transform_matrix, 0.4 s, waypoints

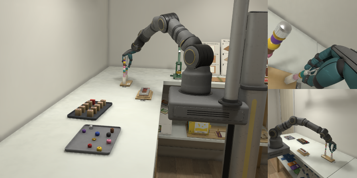R 442 -474 909, 0 0 -100, 91 -41 0, 10, tips 12 28 105, 20 50 107, 6 51 106. Base. Camera 181 1262 1174, 12 -97 -23, -99 -13 3
matrix: 0.408 0.913 0.001 0.442 0.913 -0.408 -0.003 -0.474 -0.003 0.002 -1.000 0.909; gripper: 0.010; thumb: 0.012 0.028 0.105; index: 0.020 0.050 0.107; middle: 0.006 0.051 0.106
base: 0.000 0.000 0.000

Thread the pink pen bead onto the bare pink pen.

matrix: 0.408 0.913 0.001 0.442 0.913 -0.408 -0.003 -0.474 -0.003 0.002 -1.000 0.910; gripper: 0.019; thumb: 0.013 0.024 0.105; index: 0.020 0.055 0.106; middle: 0.006 0.055 0.106
